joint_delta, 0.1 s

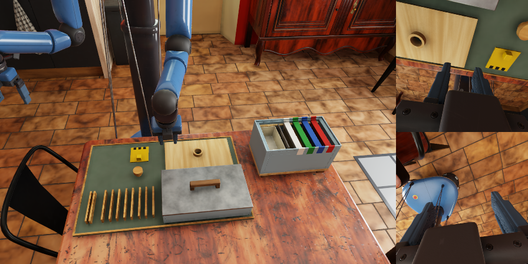R joints 29 -3 116 0 -113 -29, 364 -376 202, 0 0 -100, 0 -100 0, 94. L joints 0 10 86 3 -110 12, 443 209 129, -25 -5 -97, 20 -98 -1, 38. Torso joints 817. Base. Camera 1110 353 843, -71 -4 -70, -8 100 2

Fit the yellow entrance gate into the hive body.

L442545393532527560500 B500500500
